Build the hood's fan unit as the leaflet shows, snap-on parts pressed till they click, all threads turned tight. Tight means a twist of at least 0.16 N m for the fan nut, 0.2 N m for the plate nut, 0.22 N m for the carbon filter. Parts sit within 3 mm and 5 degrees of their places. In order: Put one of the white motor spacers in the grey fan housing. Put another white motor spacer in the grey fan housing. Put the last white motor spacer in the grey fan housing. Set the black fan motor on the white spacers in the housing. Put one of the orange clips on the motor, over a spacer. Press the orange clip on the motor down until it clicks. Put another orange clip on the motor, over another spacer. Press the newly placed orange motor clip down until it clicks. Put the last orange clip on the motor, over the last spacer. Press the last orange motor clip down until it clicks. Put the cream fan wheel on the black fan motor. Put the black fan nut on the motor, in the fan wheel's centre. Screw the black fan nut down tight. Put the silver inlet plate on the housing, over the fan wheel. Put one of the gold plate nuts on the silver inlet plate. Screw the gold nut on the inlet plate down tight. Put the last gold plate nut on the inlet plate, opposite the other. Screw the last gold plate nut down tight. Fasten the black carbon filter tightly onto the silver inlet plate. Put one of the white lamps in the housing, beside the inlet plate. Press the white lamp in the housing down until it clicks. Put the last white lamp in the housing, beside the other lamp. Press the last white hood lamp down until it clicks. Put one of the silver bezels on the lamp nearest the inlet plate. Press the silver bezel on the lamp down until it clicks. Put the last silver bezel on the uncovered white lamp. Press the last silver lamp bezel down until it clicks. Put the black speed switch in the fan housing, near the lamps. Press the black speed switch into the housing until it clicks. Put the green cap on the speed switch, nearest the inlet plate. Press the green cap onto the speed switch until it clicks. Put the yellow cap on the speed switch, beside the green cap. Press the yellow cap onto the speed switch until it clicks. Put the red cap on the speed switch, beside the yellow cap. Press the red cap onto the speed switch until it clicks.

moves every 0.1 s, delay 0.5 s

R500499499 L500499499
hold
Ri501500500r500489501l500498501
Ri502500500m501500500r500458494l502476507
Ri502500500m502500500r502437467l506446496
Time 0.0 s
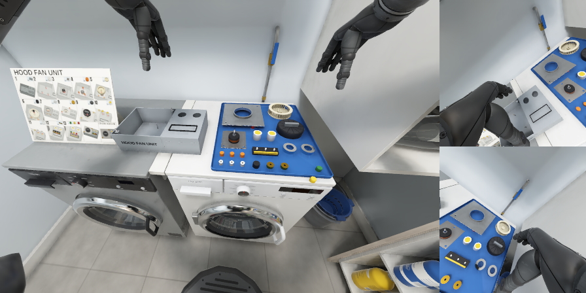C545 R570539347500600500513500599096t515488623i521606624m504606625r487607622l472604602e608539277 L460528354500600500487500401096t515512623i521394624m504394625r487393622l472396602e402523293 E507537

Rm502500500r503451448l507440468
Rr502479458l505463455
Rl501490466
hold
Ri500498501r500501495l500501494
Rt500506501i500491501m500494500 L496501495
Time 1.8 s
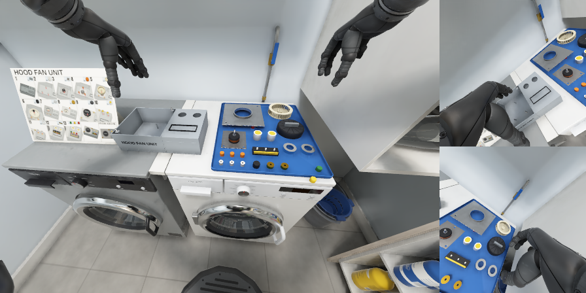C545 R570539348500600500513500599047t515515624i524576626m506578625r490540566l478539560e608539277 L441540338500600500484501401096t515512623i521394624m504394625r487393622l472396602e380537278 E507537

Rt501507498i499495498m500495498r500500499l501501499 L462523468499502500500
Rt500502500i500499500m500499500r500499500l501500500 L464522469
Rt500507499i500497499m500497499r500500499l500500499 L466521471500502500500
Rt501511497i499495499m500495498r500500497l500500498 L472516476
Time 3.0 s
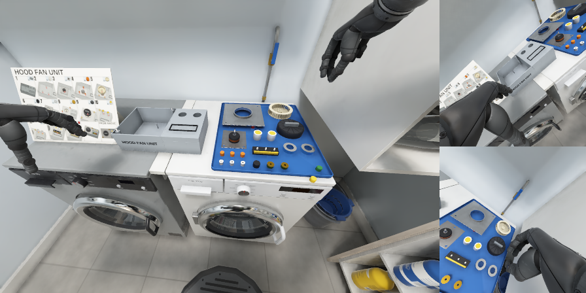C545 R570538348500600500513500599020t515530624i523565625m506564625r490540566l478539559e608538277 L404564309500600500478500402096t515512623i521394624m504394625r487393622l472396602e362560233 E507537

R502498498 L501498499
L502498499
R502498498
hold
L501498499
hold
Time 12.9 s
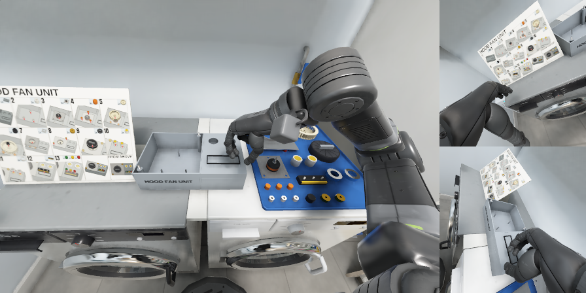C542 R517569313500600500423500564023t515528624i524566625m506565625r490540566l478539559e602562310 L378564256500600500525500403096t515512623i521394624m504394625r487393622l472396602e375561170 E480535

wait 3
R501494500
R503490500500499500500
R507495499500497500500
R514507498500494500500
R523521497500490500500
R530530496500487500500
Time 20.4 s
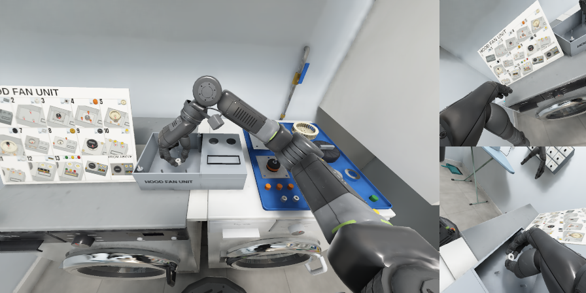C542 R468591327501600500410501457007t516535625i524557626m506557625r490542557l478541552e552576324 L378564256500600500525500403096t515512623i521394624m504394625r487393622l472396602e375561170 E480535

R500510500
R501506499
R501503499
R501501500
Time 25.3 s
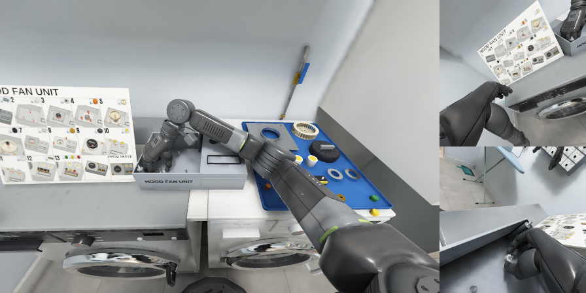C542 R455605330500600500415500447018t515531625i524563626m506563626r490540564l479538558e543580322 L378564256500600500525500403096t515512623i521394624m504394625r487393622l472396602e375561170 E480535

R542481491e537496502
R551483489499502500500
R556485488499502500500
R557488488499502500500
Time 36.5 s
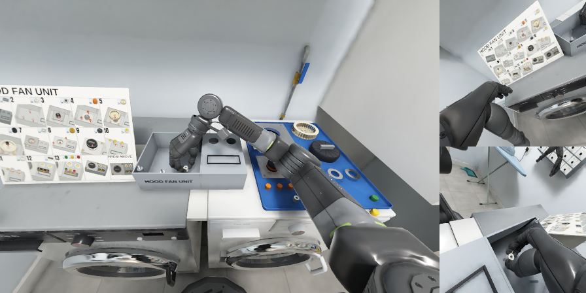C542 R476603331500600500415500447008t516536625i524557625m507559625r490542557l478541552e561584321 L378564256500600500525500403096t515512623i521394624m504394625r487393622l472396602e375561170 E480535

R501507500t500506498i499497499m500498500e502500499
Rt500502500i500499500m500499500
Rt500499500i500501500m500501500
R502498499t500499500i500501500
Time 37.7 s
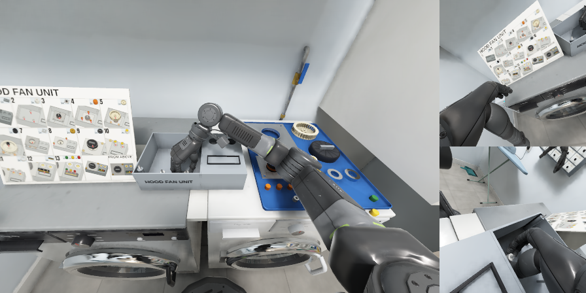C542 R476610331500600500415500447014t515533625i524560626m507563625r490542557l478541552e563586320 L378564256500600500525500403096t515512623i521394624m504394625r487393622l472396602e375561170 E480535

R501473500i499500500r500500502
R501461500r500500502l500500502
R503454499r500500502
R507454498r500500502
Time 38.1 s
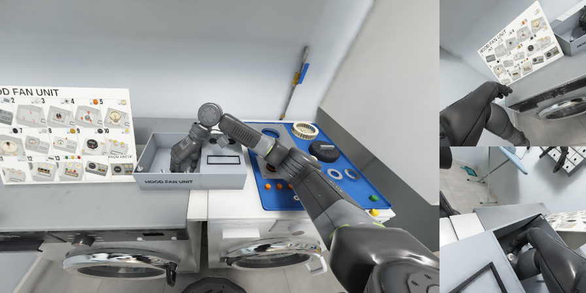C542 R476609331500600500415500447018t515530625i524563626m507563625r490541562l479539557e563586320 L378564256500600500525500403096t515512623i521394624m504394625r487393622l472396602e375561170 E480535

R514460496t500498500i500502500m500502500
R523468494
R534477492
R545484490
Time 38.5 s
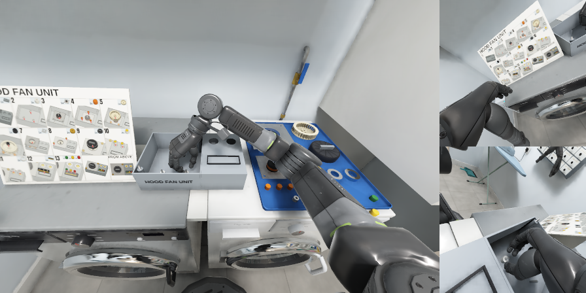C542 R476599331500600500415500447018t515530625i523563626m507563625r490541565l478539559e561580323 L378564256500600500525500403096t515512623i521394624m504394625r487393622l472396602e375561170 E480535

R554490487e546499490
R559493486e552500486
R562496485e555500481
R561500485
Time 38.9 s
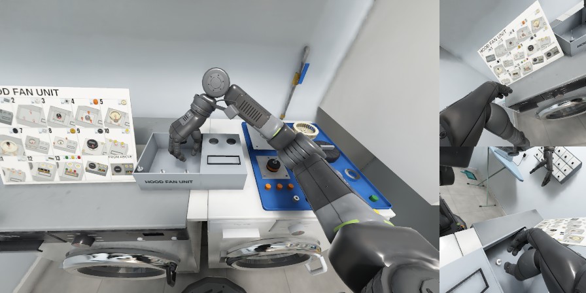C542 R482584329500600500415500448022t515528625i523565626m507565625r490541566l478539559e565575323 L378564256500600500525500403096t515512623i521394624m504394625r487393622l472396602e375561170 E480535

R561504485
R561508485
R561512486
R560515486
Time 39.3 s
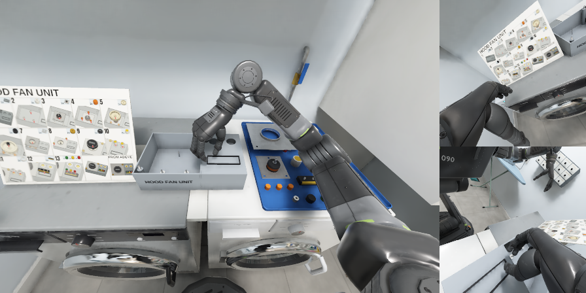C542 R502580324500600500415500448022t515528625i523565626m507565625r490541566l478539559e584574318 L378564256500600500525500403096t515512623i521394624m504394625r487393622l472396602e375561170 E480535

R558519486
R558522486
R555524487
R554523488
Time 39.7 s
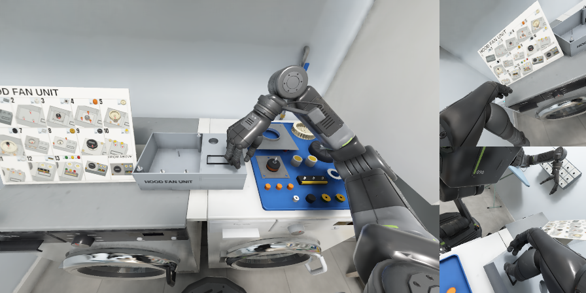C542 R526582319500600500415500448022t515528625i523565626m507565625r490541566l478539559e606575305 L378564256500600500525500403096t515512623i521394624m504394625r487393622l472396602e375561170 E480535

R548521489e521440446
R538516491
R525513495
R513511498
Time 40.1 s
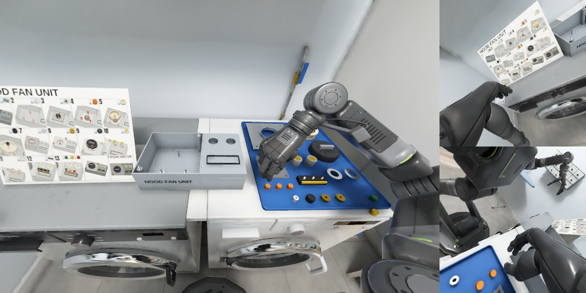C542 R548590313500600500415500448022t515528625i523565626m507565625r490541566l478539559e626564282 L378564256500600500525500403096t515512623i521394624m504394625r487393622l472396602e375561170 E480535

R505509500
R501506501
R501503500
hold
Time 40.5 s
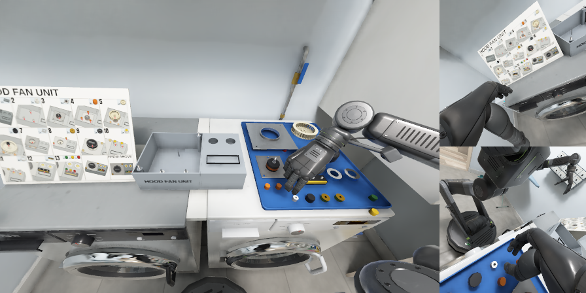C542 R565597309500600500415500448022t515528625i523565626m507565625r490541566l478539559e631545265 L378564256500600500525500403096t515512623i521394624m504394625r487393622l472396602e375561170 E480535

R500500500
hold
hold
hold
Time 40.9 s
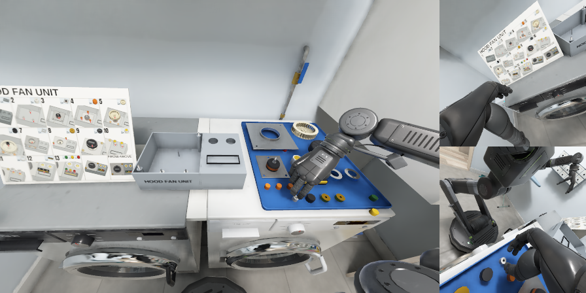C542 R567601308500600500415500447022t515528625i523565626m507565625r490541566l478539559e631544264 L378564256500600500525500403096t515512623i521394624m504394625r487393622l472396602e375561170 E480535

hold
R499500502
hold
R499500502
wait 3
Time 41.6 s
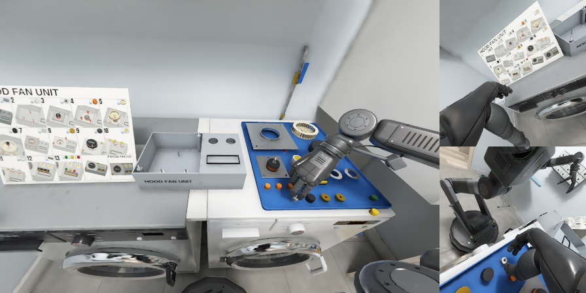C542 R567601308500600500415500447022t515528625i523565626m507565625r490541566l478539559e631544265 L378564256500600500525500403096t515512623i521394624m504394625r487393622l472396602e375561170 E480535

R499505500
R499511500
R499516500
R499517500
R499515500
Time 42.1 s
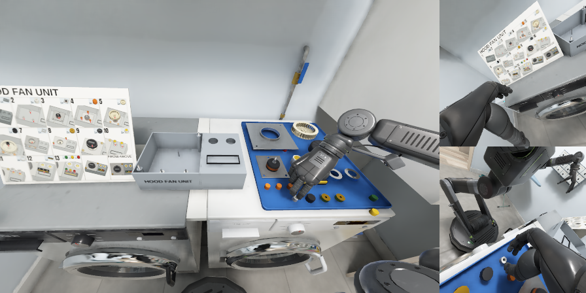C542 R567601309500600500415500447022t515528625i523565626m507565625r490541566l478539559e631545265 L378564256500600500525500403096t515512623i521394624m504394625r487393622l472396602e375561170 E480535

R499511501t500505500i500496500m500497500
R500507501t500507500i500494500m500495500
R500504501t500507500i500493500m500495500
Rt500506500i500493500m500495500
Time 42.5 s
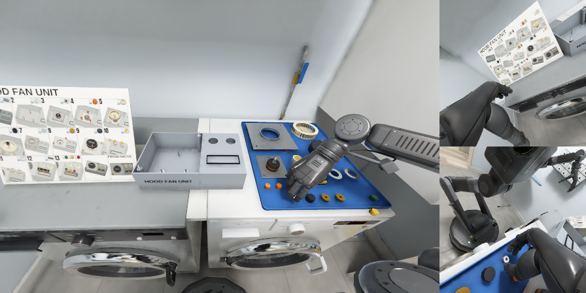C542 R567606308500600500415500447022t515528625i523565626m507565625r490541566l478539559e631545266 L378564256500600500525500403096t515512623i521394624m504394625r487393622l472396602e375561170 E480535

Ri500493500m500495500
Rt500504498i500497498m499499499
Rt501509497i499496498m499498498r500500498l501501498
Rt501510496i499497498r500500497
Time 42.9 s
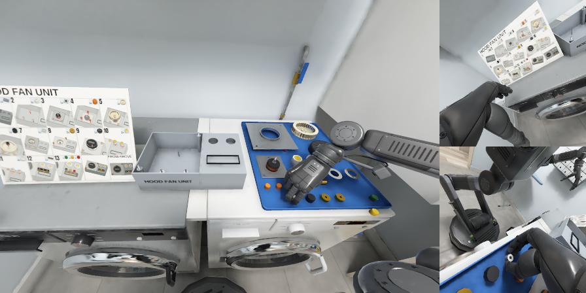C542 R567610309500600500415500447012t515534625i523560626m507561625r490541566l478539559e631546266 L378564256500600500525500403096t515512623i521394624m504394625r487393622l472396602e375561170 E480535

Ri499495499m500497499l501500497
Rt501508498i499495498r500500497l500500498
Ri499494498r500500497l500500498
hold
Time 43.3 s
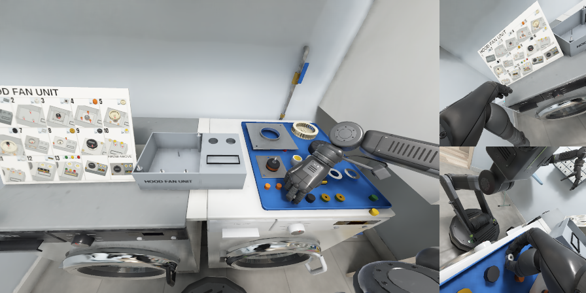C542 R566610309500600500415500447008t515535625i524557626m506559625r490541566l479539559e631546266 L378564256500600500525500403096t515512623i521394624m504394625r487393622l472396602e375561170 E480535

R499497501r500500497l500501498
R499490501
R495485502
R489483505t502507498r500501498l500501498
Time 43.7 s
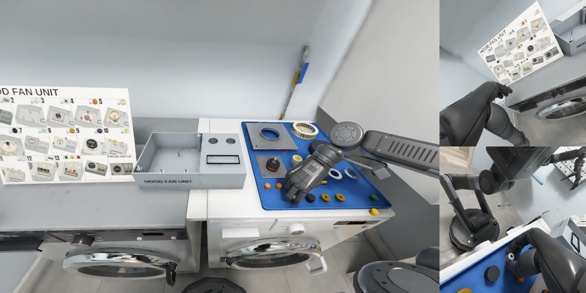C542 R566610309500600500415500447007t515536624i524558626m506559625r490541562l479540556e631546266 L378564256500600500525500403096t515512623i521394624m504394625r487393622l472396602e375561170 E480535

R479482509
R468479515
R460476518
R454472521
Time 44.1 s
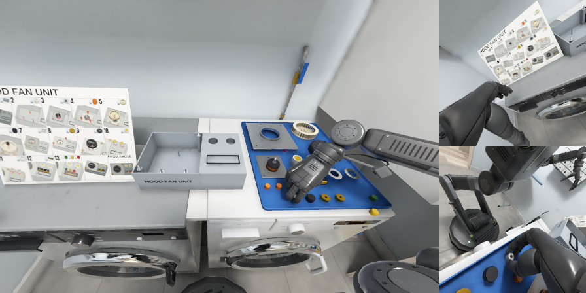C542 R565606309500600500415500447007t515536624i525558626m506559625r490541559l479541554e631546266 L378564256500600500525500403096t515512623i521394624m504394625r487393622l472396602e375561170 E480535

R452471522e460550560
R451470521
R451472521
R450474521
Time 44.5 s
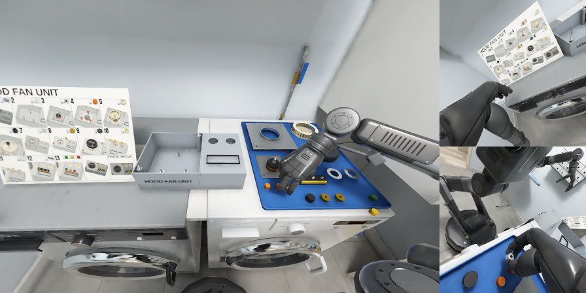C542 R555599313500600500415500447007t515536624i525558626m506559625r490542558l478541552e628559277 L378564256500600500525500403096t515512623i521394624m504394625r487393622l472396602e375561170 E480535

R449478522
R448482522
R447487523
R446492523
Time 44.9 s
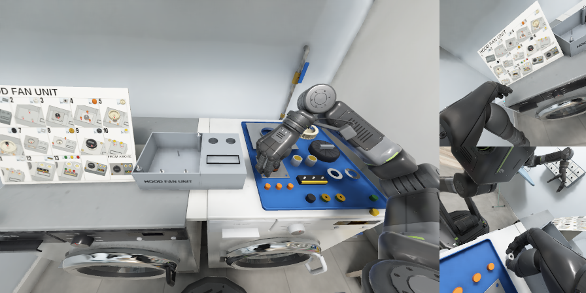C542 R537588322500600500415500447007t515536624i525558626m506559625r490542558l478541552e611574300 L378564256500600500525500403096t515512623i521394624m504394625r487393622l472396602e375561170 E480535

R446498523
R446503524501499501500
R448508524
R448512523
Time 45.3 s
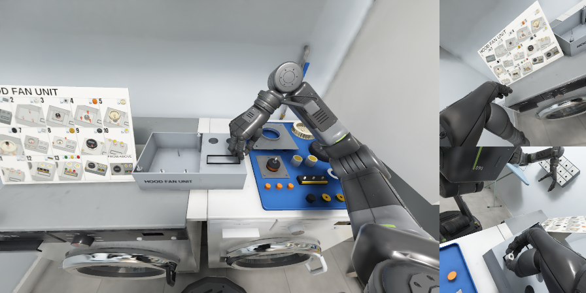C542 R517581330501600499415500447007t515536624i525558626m506559625r490542558l478541552e590575315 L378564256500600500525500403096t515512623i521394624m504394625r487393622l472396602e375561170 E480535

R448515523
R448516523t503508498i498494498r499501500e452491504
R453516522
R459516519
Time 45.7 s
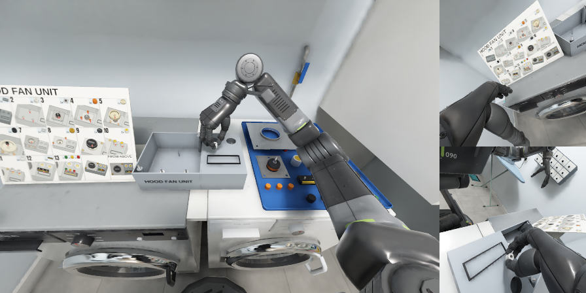C542 R495581340501600499415500447007t515536624i525558626m506559625r490542558l478541552e570573323 L378564256500600500525500403096t515512623i521394624m504394625r487393622l472396602e375561170 E480535

R469518515
R479520511
R489523507
R495522503
